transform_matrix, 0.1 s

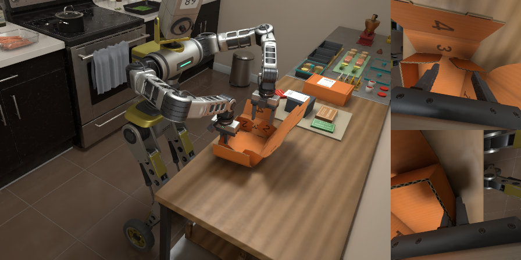R 362 -44 869, 2 15 -99, -100 -4 -2, 4. L 448 123 941, 4 0 -100, 100 8 4, 68. Base. Camera 844 -1085 1684, -43 71 -56, 83 56 7
right matrix: 0.046 -0.999 0.016 0.362 -0.988 -0.044 0.148 -0.044 -0.147 -0.023 -0.989 0.869; gripper: 0.004
left matrix: -0.079 0.996 0.041 0.448 0.997 0.080 -0.003 0.123 -0.007 0.041 -0.999 0.941; gripper: 0.068
base: 0.000 0.000 0.000

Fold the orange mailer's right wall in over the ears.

right matrix: 0.015 -1.000 -0.003 0.360 -0.990 -0.015 0.142 -0.045 -0.142 0.001 -0.990 0.854; gripper: 0.000
left matrix: -0.081 0.997 0.003 0.433 0.997 0.081 -0.002 0.124 -0.002 0.002 -1.000 0.923; gripper: 0.062
